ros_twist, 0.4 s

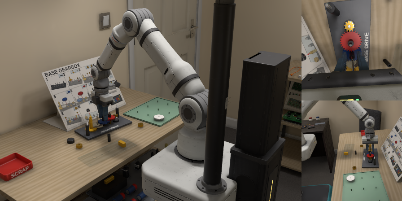R 639 -106 822, -1 0 -100, -99 15 1, 27. Base. Camera -466 941 1511, 57 -73 -37, -79 -61 0

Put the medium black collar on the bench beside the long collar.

twist: {linear: {x: 0.001, y: 0.000, z: -0.003}, angular: {x: 0.00, y: 0.00, z: 0.00}}
gripper: {position: 0.000}
cmd_vel: {linear: {x: 0.000, y: 0.000}, angular: {z: 0.000}}
